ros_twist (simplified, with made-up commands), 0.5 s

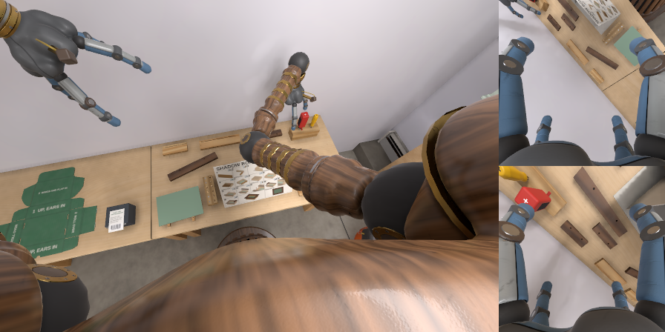R 714 -388 324, 0 0 -100, 0 100 0, 195, tips 0 -110 179, 109 0 179, 0 109 179, -109 0 179. L 585 234 758, 17 -33 -93, -98 3 -19, 195, tips 0 110 179, 110 0 179, 0 -110 179, -110 0 179. Base. Camera 98 -14 1119, 40 -11 -91, -26 -97 0

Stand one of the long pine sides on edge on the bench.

right_twist: {linear: {x: 0.000, y: 0.000, z: 0.000}, angular: {x: 0.00, y: 0.00, z: 0.00}}
right_gripper: {position: 0.195}
right_thumb: {thumb_x: 0.000, thumb_y: 0.000, thumb_z: 0.000}
right_index: {index_x: 0.000, index_y: 0.000, index_z: 0.000}
right_middle: {middle_x: 0.000, middle_y: 0.000, middle_z: 0.000}
right_ring: {ring_x: 0.000, ring_y: 0.000, ring_z: 0.000}
left_twist: {linear: {x: -0.012, y: 0.029, z: -0.054}, angular: {x: 0.25, y: 0.13, z: 0.00}}
left_gripper: {position: 0.195}
left_thumb: {thumb_x: 0.000, thumb_y: 0.000, thumb_z: 0.000}
left_index: {index_x: 0.000, index_y: 0.000, index_z: 0.000}
left_middle: {middle_x: 0.000, middle_y: 0.000, middle_z: 0.000}
left_ring: {ring_x: 0.000, ring_y: 0.000, ring_z: 0.000}
cmd_vel: {linear: {x: 0.000, y: 0.000}, angular: {z: 0.000}}
